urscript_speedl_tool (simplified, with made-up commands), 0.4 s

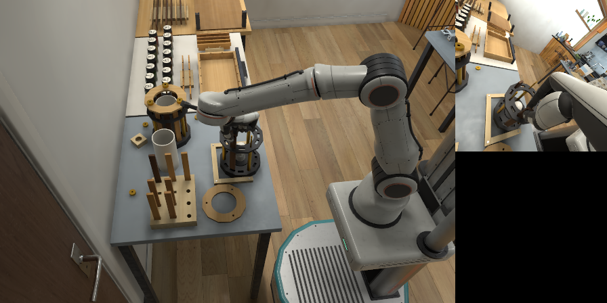R 22 903 817, 2 100 3, 53 -3 85, 0, tips 23 55 176, 23 80 178, 9 64 89, -15 61 79, -31 59 72. Base. Camera 1950, 0 77 64, 100 0 0

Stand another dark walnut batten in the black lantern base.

speedl(in_tool([-0.001, -0.002, 0.010, 0.00, 0.00, 0.00]), a=5)
rq_move(255)
set_thumb([0.000, 0.000, 0.000])
set_index([0.000, 0.000, 0.000])
set_middle([0.000, 0.000, 0.000])
set_ring([0.000, 0.000, 0.000])
set_little([0.000, 0.000, 0.000])
set_base([0.000, 0.000, 0.000])
